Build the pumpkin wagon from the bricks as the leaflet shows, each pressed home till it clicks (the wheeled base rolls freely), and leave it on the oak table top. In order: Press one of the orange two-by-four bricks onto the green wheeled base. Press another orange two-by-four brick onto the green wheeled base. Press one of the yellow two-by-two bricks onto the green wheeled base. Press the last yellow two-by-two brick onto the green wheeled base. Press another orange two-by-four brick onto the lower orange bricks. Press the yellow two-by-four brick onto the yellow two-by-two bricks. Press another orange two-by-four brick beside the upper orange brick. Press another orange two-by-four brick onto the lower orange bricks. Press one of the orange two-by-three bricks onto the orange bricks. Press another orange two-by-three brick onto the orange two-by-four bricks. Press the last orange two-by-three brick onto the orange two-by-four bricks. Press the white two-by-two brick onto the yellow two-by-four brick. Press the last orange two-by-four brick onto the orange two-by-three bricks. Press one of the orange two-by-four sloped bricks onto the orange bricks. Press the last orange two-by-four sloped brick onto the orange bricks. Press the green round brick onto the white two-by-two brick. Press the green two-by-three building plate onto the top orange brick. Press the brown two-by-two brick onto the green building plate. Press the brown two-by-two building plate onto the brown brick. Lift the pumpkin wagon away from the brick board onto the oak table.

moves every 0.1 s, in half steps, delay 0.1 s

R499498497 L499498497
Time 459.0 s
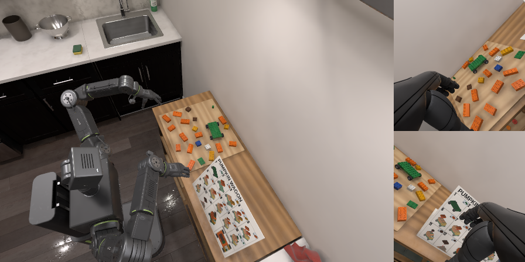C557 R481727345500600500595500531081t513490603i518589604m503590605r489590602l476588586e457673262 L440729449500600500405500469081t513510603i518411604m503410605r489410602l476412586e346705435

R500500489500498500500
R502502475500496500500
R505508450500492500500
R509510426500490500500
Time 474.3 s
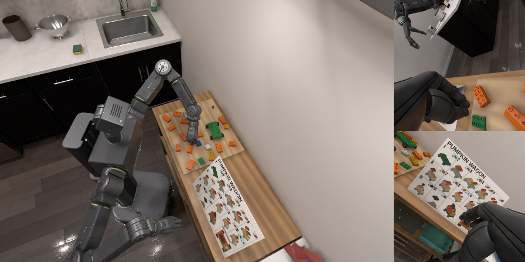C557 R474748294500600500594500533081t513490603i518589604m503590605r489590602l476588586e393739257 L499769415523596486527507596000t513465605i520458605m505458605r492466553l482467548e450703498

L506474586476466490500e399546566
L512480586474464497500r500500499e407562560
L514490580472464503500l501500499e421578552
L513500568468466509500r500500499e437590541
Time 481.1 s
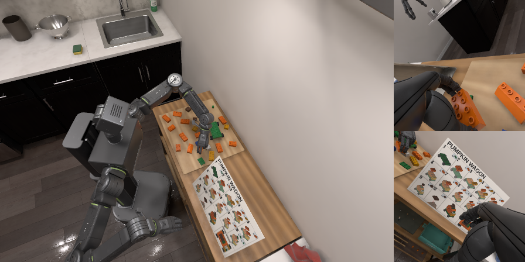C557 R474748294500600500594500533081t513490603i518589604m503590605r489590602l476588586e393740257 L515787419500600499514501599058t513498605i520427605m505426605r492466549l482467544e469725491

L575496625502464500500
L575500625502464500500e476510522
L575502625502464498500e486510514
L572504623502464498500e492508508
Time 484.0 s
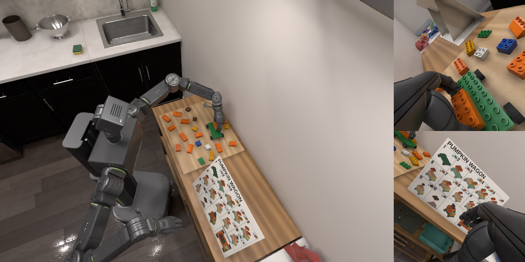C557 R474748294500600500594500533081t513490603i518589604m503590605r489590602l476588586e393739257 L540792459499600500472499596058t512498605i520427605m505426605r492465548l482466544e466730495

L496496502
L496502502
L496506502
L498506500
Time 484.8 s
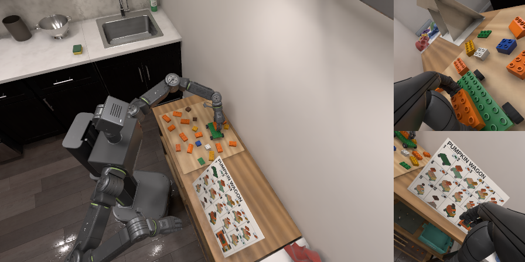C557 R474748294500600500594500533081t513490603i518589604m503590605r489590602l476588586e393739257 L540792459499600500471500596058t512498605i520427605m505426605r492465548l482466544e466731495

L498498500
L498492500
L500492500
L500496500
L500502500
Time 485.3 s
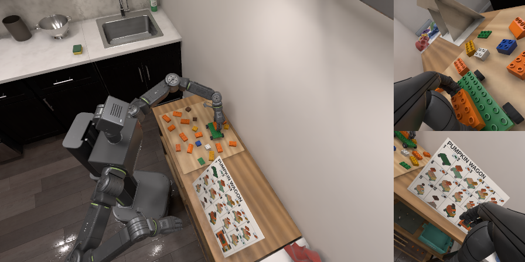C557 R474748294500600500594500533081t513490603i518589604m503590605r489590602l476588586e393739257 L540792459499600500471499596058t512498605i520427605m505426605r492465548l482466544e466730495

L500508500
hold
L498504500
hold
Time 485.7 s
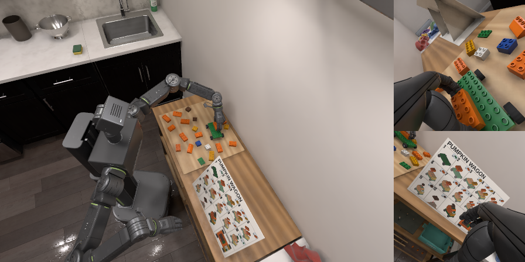C557 R474748294500600500594500533081t513490603i518589604m503590605r489590602l476588586e393739257 L540793459499600500471499596058t513498605i520427605m505426605r492465548l482466544e466731495

hold
L498504502t502474498i499514500m500511499r499499499l500499499
L498506502t503462493i499520498m499517497
L498514502t503461492m499518496
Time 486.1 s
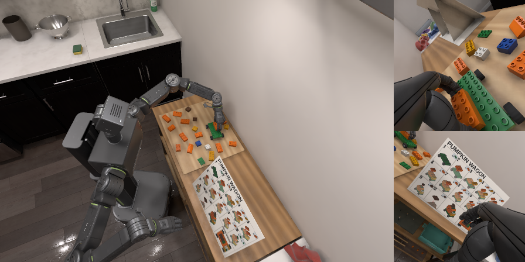C557 R474748294500600500594500533081t513490603i518589604m503590605r489590602l476588586e393739257 L540793459499600500471499596058t513497605i520427605m505426605r492465547l482466543e466731495

L498522502498500500500i498521497r500499500
L498528504496500500500t503461492
L498534506
L498534506498500500500
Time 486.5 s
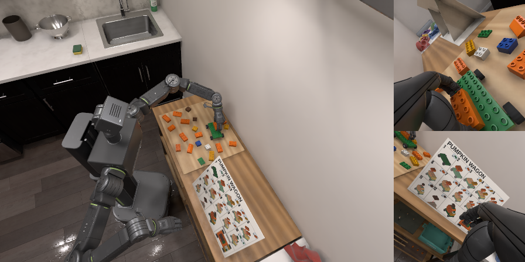C557 R473748294500600500594500533081t513490603i518589604m503590605r489590602l476588586e393739257 L540794459500600499471501596057t512498604i519428605m505427605r491464547l482465543e466732495

hold
hold
hold
L498512504t502469496i499515499m500513498
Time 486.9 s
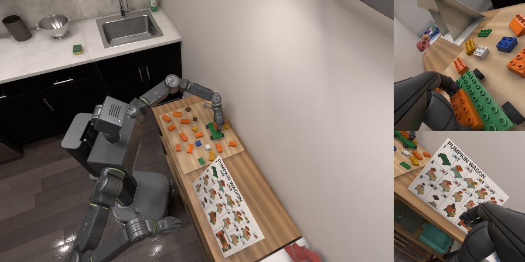C557 R473748293500600500594500533081t513490603i518589604m503590605r489590602l476588586e393739257 L540794459501600499471501596057t512498604i519428605m504428604r491464547l482465543e466733495

L498500502500500500500t501489500i500505500m500504500
L498498500t500501500i500499500m500499500
L498498500t500501500i500499500m500499500
L498498500t500502500i500498500m500499500
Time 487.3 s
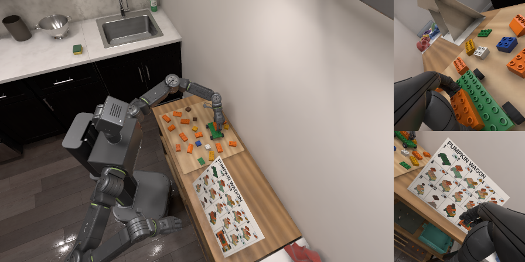C557 R474748294500600500594500533081t513490603i518589604m503590605r489590602l476588586e393739257 L540794459501600499471501596061t512500604i520427605m505426604r491464547l482465543e466732496

L496494500t500502500i500498500m500498500
L496484500t500504500i500493500m500494500r500501501l500500501
L498470496t500502500i500496500m500496500l500501502
L500456482t500504500i500493500m500493500r500503503l500502505
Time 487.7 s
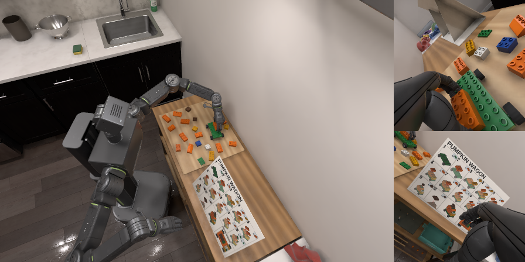C557 R474748294500600500594500533081t513490603i518589604m503590605r489590602l476588586e393739257 L540793459501600499471501596068t512503604i519422605m505423604r492464548l482465543e465732496

L501450462500502500500t500501500r500501505l500501503
L505464430r500501504
L508484402502504500500l501500501e535480465
L512502384m501499500r500500502l501500501e543484455
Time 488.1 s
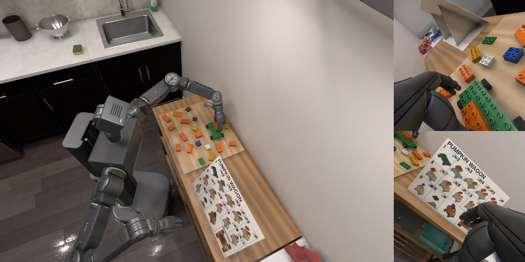C557 R474748294500600500594500533081t513490603i518589604m503590605r489590602l476588586e393739257 L541786452501600499472501596075t512505604i520417605m505417604r492466552l481467547e467729494

L512514378502504500500e549490447
L510524384r500500502l500500501e547498447
L508532396500502500500r500500502l500500501
L504534420l500500501
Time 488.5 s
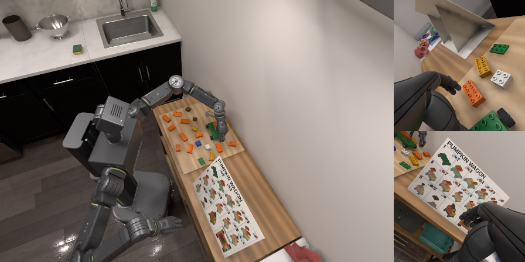C557 R474748294500600500594500533081t513490603i518589604m503590605r489590602l476588586e393739257 L543789431500600500474500597075t512505604i520417605m505417605r492466554l482467548e475727485

L503530444l500500501
L501520470l500500501
hold
hold
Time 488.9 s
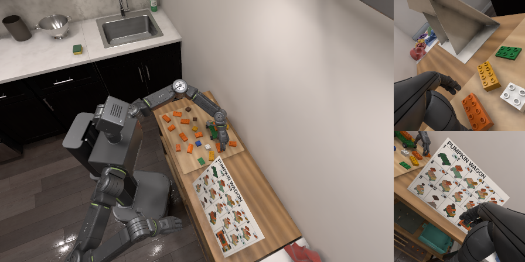C557 R474748294500600500594500533081t513490603i518589604m503590605r489590602l476588586e393739257 L544793422500600500474500597075t512505604i520417605m506417605r492466555l482467549e479729481

hold
L498498502500502500500
hold
L496504500
L494516500
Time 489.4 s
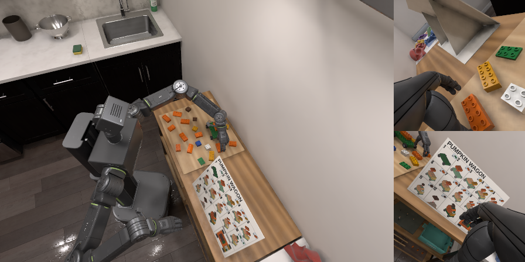C557 R474748294500600500594500533081t513490603i518589604m503590605r489590602l476588586e393739257 L544793422500600500475500597075t512505604i520417605m506417605r492466555l482467549e479729481

L494526500
L496534500
L496532500t501493500i500506500m500506500
L496528500
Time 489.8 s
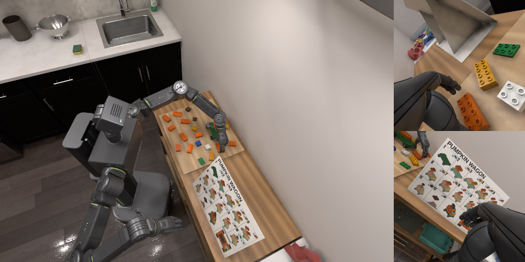C557 R474748294500600500594500533081t513490603i518589604m503590605r489590602l476588586e393739257 L543798422500600500475500597075t512505604i520417605m506417605r492466555l482467549e479732480

L498518502m500506501
Lt500494500i500506500m500506501
Lt500493500i500506500m500505500
Lt500498500i500501500m500501500
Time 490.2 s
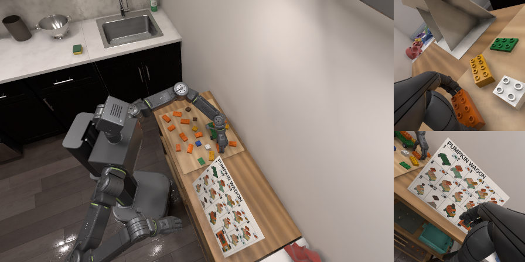C557 R474748294500600500594500533081t513490603i518589604m503590605r489590602l476588586e393739257 L543801422500600500475500597061t513498604i520424605m505424605r492466555l482467549e479733480

Lt500490501i500503501m500503500
Lt501482500i500507501m500506500r500500498l501500498
Lt501476498i500511500m500510499
Lt501478498r500500497
L498498500i499511500l501500498
L498486500m499511499r500500498e500488498
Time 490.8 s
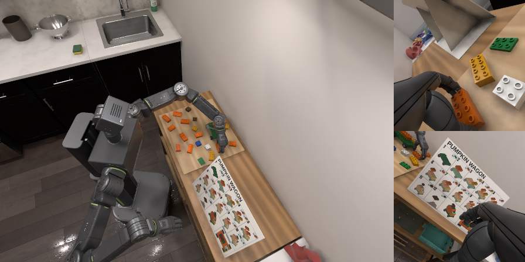C557 R474748294500600500594500533081t513490603i518589604m503590605r489590602l476588586e393739257 L543801422500600500475500597058t513495605i520424605m506424605r492466553l482467548e479733480

L496470502r500500498l500500498e496478502
L494448512
L489432530r500500498l500500498
L479430560500498500500
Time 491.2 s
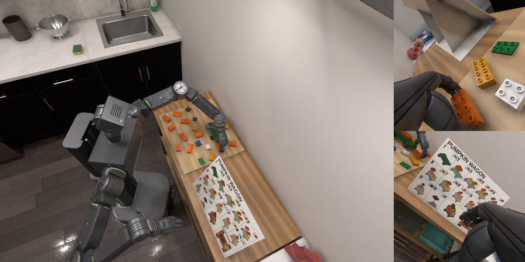C557 R474748294500600500594500533081t513490603i518589604m503590605r489590602l476588586e393740257 L543796423500600500475500597058t513495605i520424605m505424605r492466551l482467546e478729482

L472438589r500500498l500499498
L464454611500498500500e439486565
L462466621e435492563
L462478619500498502500r500499499l500499499
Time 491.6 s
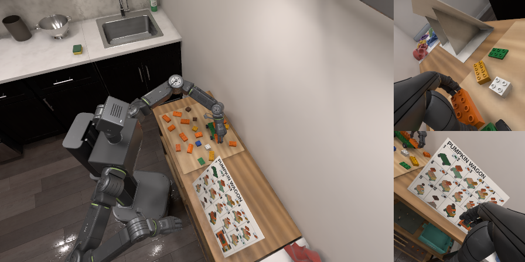C557 R474748294500600500594500533081t513490603i518589604m503590605r489590602l476588586e393739257 L538786437501600500474500597058t513495605i520424605m505424605r492467549l482466544e468726493

L464488611500498502500
L472500587
L479510560
L489512532r499499499
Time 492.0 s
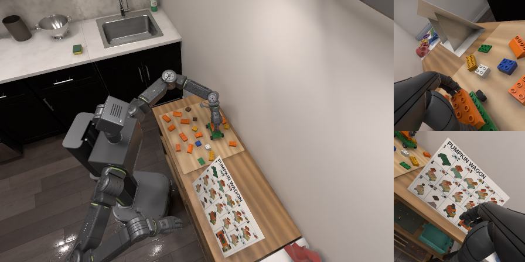C557 R474748294500600500594500533081t513490603i518589604m503590605r489590602l476588586e393739257 L533784455500600500473500596058t513495605i520424605m505424605r492466548l482465543e459728500

hold
hold
hold
hold
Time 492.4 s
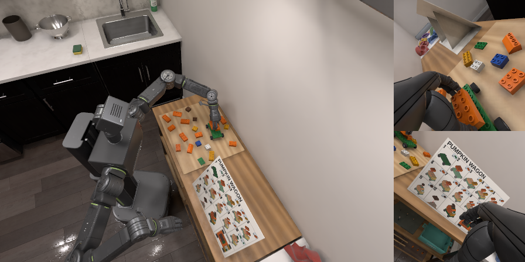C557 R474748294500600500594500533081t513490603i518589604m503590605r489590602l476588586e393739257 L532786457500600500473500596058t513495605i520424605m505424605r491465547l482465543e459729501

L496504502502500500500
L494508502
L494516502
L496520502
L498522502
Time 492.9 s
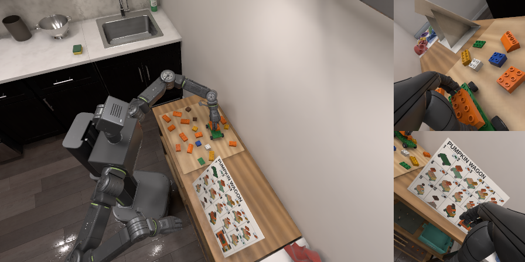C557 R474748294500600500594500533081t513490603i518589604m503590605r489590602l476588586e393739257 L532788458500600501473499596058t513495605i520424605m505424605r491465547l482465543e459729501

L500524502
L500522500
L500518500
L498510500
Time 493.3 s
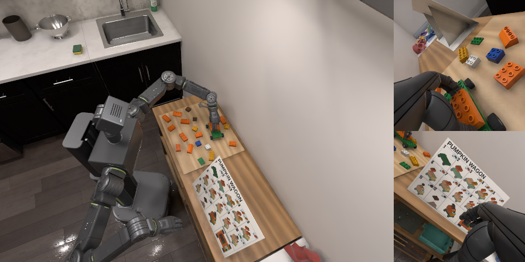C557 R474748294500600500594500533081t513490603i518589604m503590605r489590602l476588586e393739257 L532792458500600501473499596058t513495605i520424605m505424605r491465547l482465543e459731500

hold
hold
hold
L498504500t501475497i499514500m500513499r500499500
L498508502t502463492i499520499m500519497
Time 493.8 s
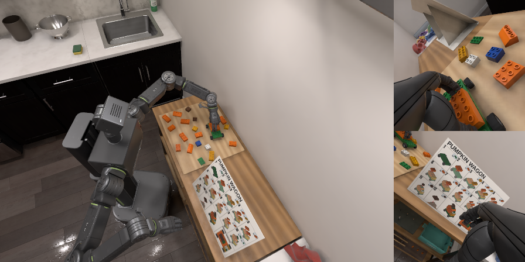C557 R474748294500600500594500533081t513490603i518589604m503590605r489590602l476588586e393739257 L532792458500600501473499596058t513495605i519424605m505424605r491465547l482465543e459731500

L498516502498500500500t503462491i499521498e502502498
L498524504t503461490i499522498m500520496e502504498
L498532506496500500500e504510498
L498536506496500500500e506514498
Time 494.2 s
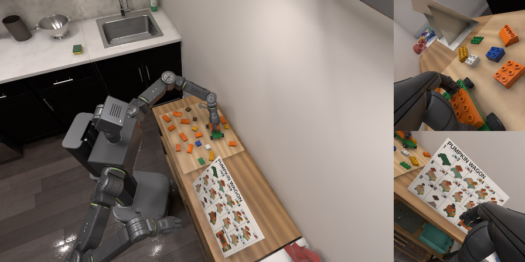C557 R473748294500600500594500533081t513490603i518589604m503590605r489590602l476588586e393739257 L532793458501600500473500596057t513495604i519425605m505425605r491464547l482465543e460731500

L500534506
hold
hold
hold
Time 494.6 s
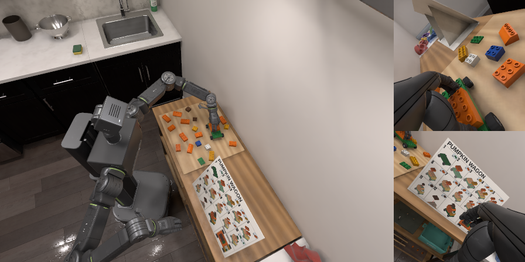C557 R473748294500600500594500533081t513490603i518589604m503590605r489590602l476588586e393739257 L532794458501600498472502596057t513495604i520425605m506425605r491464547l482465543e460732500

hold
L498526506
L498520504t501477498i499511500m500511499
L498508502500500500500t500498500i500501500m500501500
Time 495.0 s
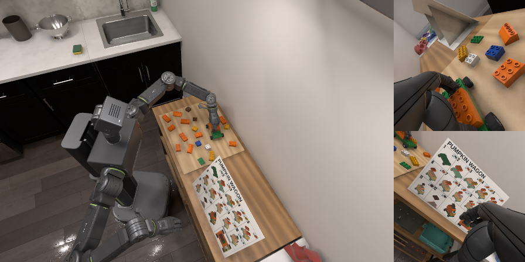C557 R473748294500600500594500533081t513490603i518589604m503590605r489590602l476588586e393739257 L532794458501600498472502596057t513495604i520425605m506425605r491464547l482465543e460732500

L498500500t500501500i500499500m500499500
L498498500t500501500i500499500m500499500
L498496500t500502500i500498500m500498500
Lt500502500i500497500m500498500
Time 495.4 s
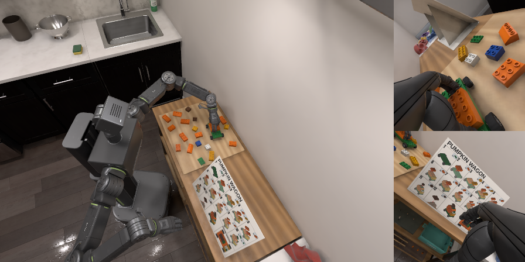C557 R474748294500600500594500533081t513490603i518589604m503590605r489590602l476588586e393739257 L532794458501600499472501596062t513498604i520423605m506423605r491464547l482465543e459732501

L498490500t500509499i500493500m500493500r500501502l500500501
L498476500t500506500r500501504l500502505
L502460502500496500500t500493500i500507500m500507500r500502508l501502507
L508450504500488500500t500485501i500513500m500513501
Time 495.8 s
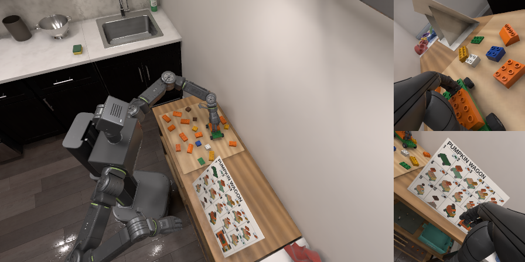C557 R474748294500600500594500533081t513490603i518589604m503590605r489590602l476588586e393739257 L532792458501600499472502596075t512505604i520417605m506417605r491465550l482466545e459731501

L516452506498478500500
L526468507498466500500t500496500i500501500m500502500l500500501
L534486509498460498500t501486499i500506500m499507499r500500499l500500499e504484496
L538498509500454498500t500499500i500501500m500501500r501500500l500500501e508486494
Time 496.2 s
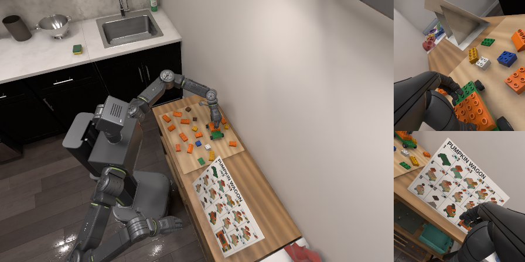C557 R474748294500600500594500533081t513490603i518589604m503590605r489590602l476588586e393739257 L536785459501600498459502591050t512491605i520428605m506429605r491466556l482467550e458728501

L538502511500454498500t501487499i500508500m500507499r500500499l500500499
L538502509500454500500t500504500i500501500m500500501r500500501l500500501
L538502509500454498500
L538502509500454498500m500498500e512498492
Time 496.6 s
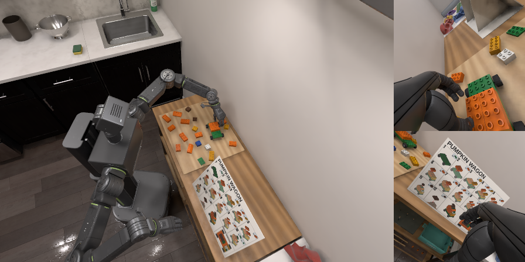C557 R474748294500600500594500533081t513490603i518589604m503590605r489590602l476588586e393739257 L543785460502600498436503577037t513484604i520434605m505434605r492466555l482467550e459726500

L538502511500454498500e512500492
L538504511500454498500e514500490
L538508511500454498500e518504488
L538514509500452498500e518502486
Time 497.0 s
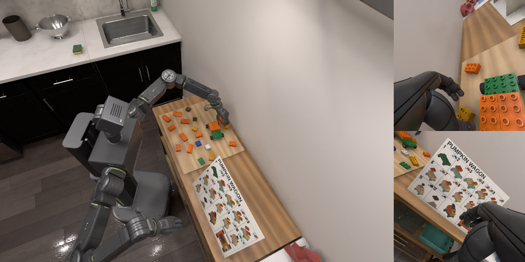C557 R474748294500600500594500533081t513490603i518589604m503590605r489590602l476588586e393739257 L549786462503600499418503557043t513489604i520433605m505432605r492466556l482467550e461726498

L538520509500454498500e526506481
L536530509500456498500e526506479
L532532509500462498500e526510479
L524530508500470498500e524510482
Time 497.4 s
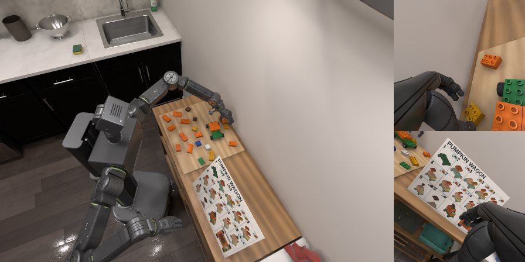C557 R474748294500600500594500533081t513490603i518589604m503590605r489590602l476588586e393739257 L556790464503600499406503534044t513489604i520433605m505432605r492466556l482467550e465728495

L516520506500478498500e516510488
hold
hold
hold
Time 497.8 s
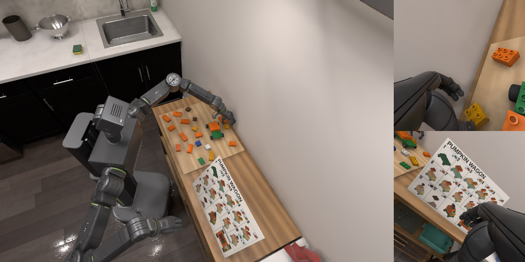C557 R474748294500600500594500533081t513490603i518589604m503590605r489590602l476588586e393739257 L559793464504600499402504522043t513489604i520433605m505432605r492466556l482467550e467729494

L498500500500500500500
hold
hold
L496510500
L494520498
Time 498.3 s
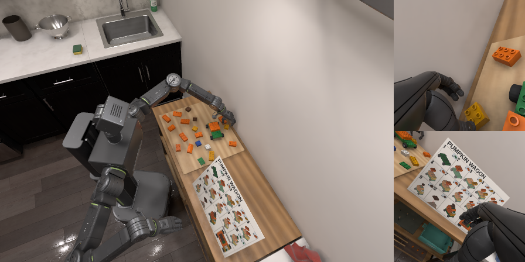C557 R474748294500600500594500533081t513490603i518589604m503590605r489590602l476588586e393739257 L559794464504600499402504522043t513489604i520433605m505432605r492466556l482467550e467729494

L494532498
L494534498t500497500i500503500m500502500
L496532500t500494500i500505500m500505500
L496524500
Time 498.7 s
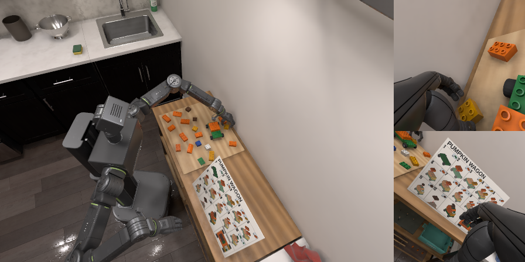C557 R474748294500600500594500533081t513490603i518589604m503590605r489590602l476588586e393739257 L559799464504600499402504522039t513487604i520435605m505434605r492466556l482467550e468731494

Li500505500m500504500
Lt500496500i500505500m500504500
L498500500i500505500m500504500
Lt500497500i500505500m500504500
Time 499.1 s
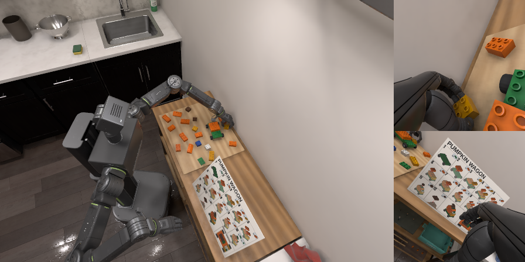C557 R474748294500600500594500533081t513490603i518589604m503590605r489590602l476588586e393739257 L558801464504600499402504522030t513482604i520440606m505439605r492466556l482467550e468732493

Lt500501500i501500500m500504500
Lt500496499i500502499m500501500r500500499
Lt501488498i499506499m500503499r500500498l500500498
Lt502480495i499509498m500506498r500500497l501500498
L498490500t502480495i499510498m499508497
L498476500t502480495i499511497m499509497r500500498l501499498
L496452496500496500500i499512497r500500498l501500498
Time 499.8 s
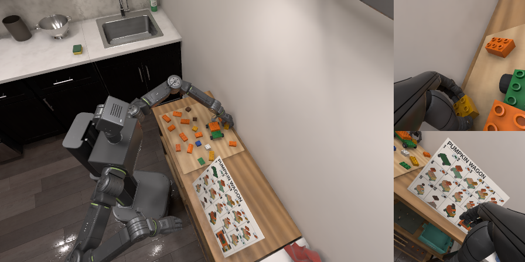C557 R474748294500600500594500533081t513490603i518589604m503590605r489590602l476588586e393739257 L558801464504600499402504522027t513480604i520441606m505441605r492466553l482467548e468731494

L488430488500490500500m500509497r500500498
L475424470500480502500r500500498l500500498
L465432453500468502500
L457450439500458500500t501480494i498511497r500500498l500500498
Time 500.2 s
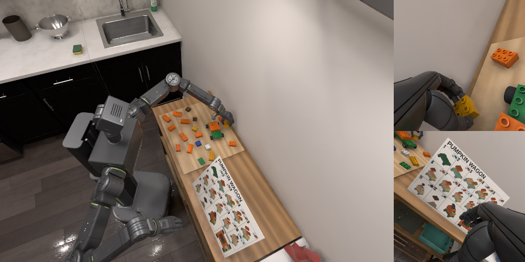C557 R474748294500600500594500533081t513490603i518589604m503590605r489590602l476588586e393739257 L556790461503600499401503515026t513481604i521442605m505441605r492466551l483467546e465726495

L453468435500452500500
L453484435500452498500r500500498l500500498
L453500435500454500500
L461514447500462500500
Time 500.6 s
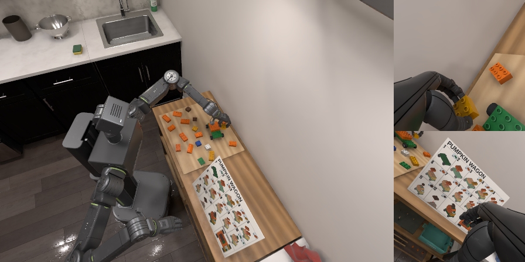C557 R474748294500600500594500533081t513490603i518589604m503590605r489590602l476588586e393739257 L549785450504600500401504488026t512480604i520442605m505441605r492467549l482467544e467723493

L473532463500474500500
L486534480500486500500t503481494r500499499l500499499
L492524492
hold
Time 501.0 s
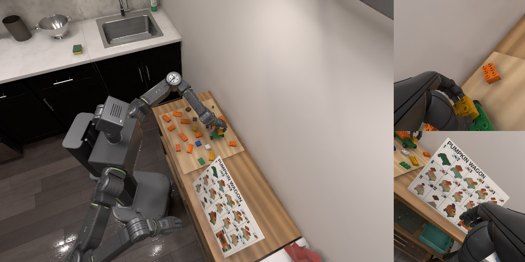C557 R474748294500600500594500533081t513490603i518589604m503590605r489590602l476588586e393739257 L544789444504600501404504473026t512480604i520442605m505441605r492466548l482466543e470724491

hold
Lr500499499l500499500
hold
L500500502
L500504502500498500500
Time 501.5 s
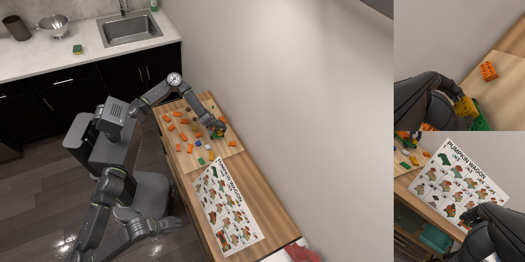C557 R474748294500600500594500533081t513490603i518589604m503590605r489590602l476588586e393739257 L544790444504600501404504473026t513480604i520442605m505441605r492465547l482465543e470724491

L500510504
L498512502498498500500
L498514502
hold
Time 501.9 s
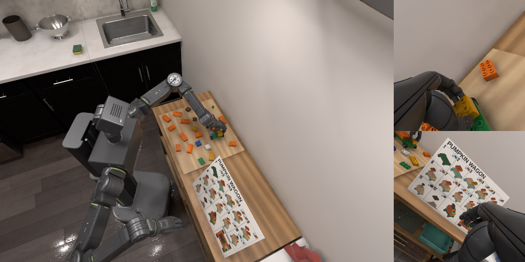C557 R474748294500600500594500533081t513490603i518589604m503590605r489590602l476588586e393739257 L544792444504600501404504472026t513480604i520442605m505441605r492465547l482465543e470725490

hold
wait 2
L498504500t502472490i498516495m499513495r499499500
L498506500t503466486i498519494m499516494
L498510502t504465485i498520493m499517493
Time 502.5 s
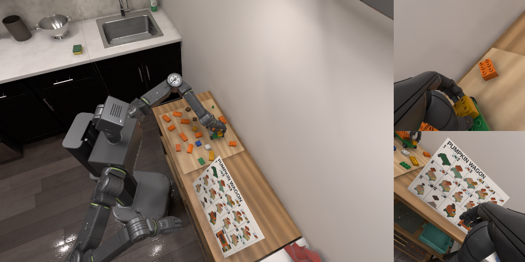C557 R474748294500600500594500533081t513490603i518589604m503590605r489590602l476588586e393739257 L544793444504600500404504472026t513480604i520442605m505441605r492464547l482465543e470725490

L498514502t504465485
L498518504
L498520504
hold
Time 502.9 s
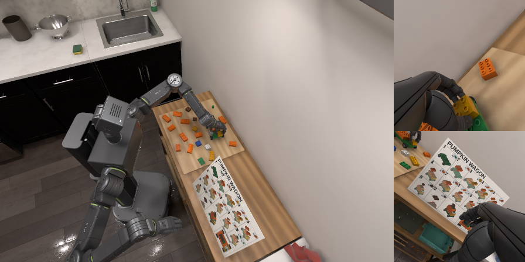C557 R474748294500600500594500533081t513490603i518589604m503590605r489590602l476588586e393739257 L544794444504600500404504472025t513480604i521442605m505442604r491464547l482465543e471726490

hold
hold
L498506502t503472490i497515496m500513496
L498500502500500500500t501490498i499505499m500505499
